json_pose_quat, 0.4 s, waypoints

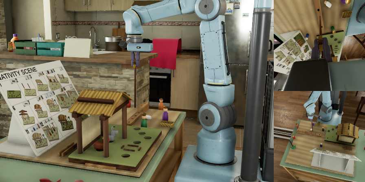R 424 -91 268, 0 1 -100, -100 0 0, 8. Base. Camera 1 1237 446, 29 -93 -21, -95 -30 0
{"arm": {"position": [0.424, -0.091, 0.268], "rotation": [0.004, -0.706, 0.709, 0.002], "gripper": 0.008}, "base": [0.000, 0.000, 0.000]}

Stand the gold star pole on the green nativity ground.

{"arm": {"position": [0.420, 0.060, 0.268], "gripper": 0.006}}
